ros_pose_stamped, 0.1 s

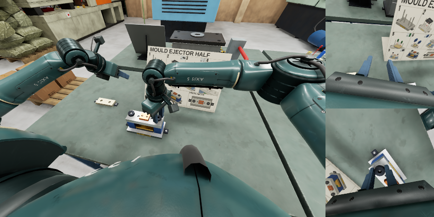R 373 96 965, 0 -1 -100, -90 43 -1, 28. L 511 304 1058, 68 -19 -71, -27 -96 0, 42. Base. Head 13 48. Camera 106 17 1338, 65 15 -75, 22 -98 0
right_pose: {position: {x: 0.3730, y: 0.0963, z: 0.9653}, orientation: {x: 0.534, y: -0.845, z: 0.006, w: 0.002}}
right_gripper: {position: 0.0281}
left_pose: {position: {x: 0.5112, y: 0.3045, z: 1.0582}, orientation: {x: 0.917, y: -0.125, z: 0.375, w: 0.052}}
left_gripper: {position: 0.0424}
base: {forward: 0.0000, left: 0.0000, turn_left: 0.000}
head: {pan: 0.221, tilt: 0.846}

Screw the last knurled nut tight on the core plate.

right_pose: {position: {x: 0.3731, y: 0.0964, z: 0.9652}, orientation: {x: 0.320, y: -0.947, z: 0.005, w: 0.004}}
right_gripper: {position: 0.0156}
left_pose: {position: {x: 0.5110, y: 0.3046, z: 1.0586}, orientation: {x: 0.917, y: -0.125, z: 0.375, w: 0.052}}
base: {forward: 0.0000, left: 0.0001, turn_left: 0.000}
